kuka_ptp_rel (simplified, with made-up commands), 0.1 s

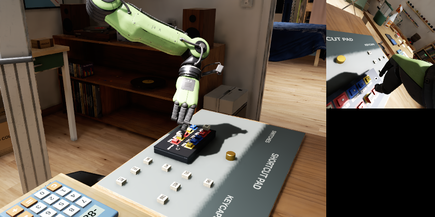R joints 7 32 54 -87 110, 288 -529 89, -15 7 -99, -57 -82 3, 14, tips 15 27 125, 15 67 125, 7 43 74, -10 40 66. Torso joints 877. Base. Camera -91 -1170 445, 41 83 -37, 90 -44 0

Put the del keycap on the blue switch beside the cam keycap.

PTP_REL {A1 -1.72, A2 0.78, A3 1.06, A4 2.47, A5 -2.64}
GRIP(13.8)
